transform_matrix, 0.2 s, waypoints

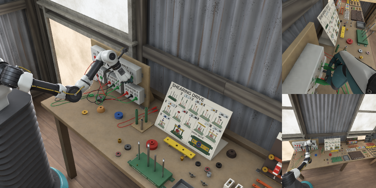R 544 -569 225, 52 8 -85, -36 -88 -31, 1, tips 17 35 106, 19 56 107, 7 45 63, -10 43 56, -22 41 51. Base. Camera -830 -1341 1271, 72 36 -59, 44 -90 0
matrix: 0.773 -0.360 0.522 0.544 -0.466 -0.881 0.082 -0.569 0.430 -0.307 -0.849 0.225; gripper: 0.001; thumb: 0.017 0.035 0.106; index: 0.019 0.056 0.107; middle: 0.007 0.045 0.063; ring: -0.010 0.043 0.056; little: -0.022 0.041 0.051
base: 0.000 0.000 0.000

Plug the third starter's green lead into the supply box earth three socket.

matrix: 0.773 -0.360 0.522 0.548 -0.466 -0.881 0.082 -0.570 0.430 -0.306 -0.849 0.225; gripper: 0.000; thumb: 0.021 0.059 0.089; index: 0.024 0.033 0.090; middle: 0.007 0.044 0.063; little: -0.021 0.041 0.052
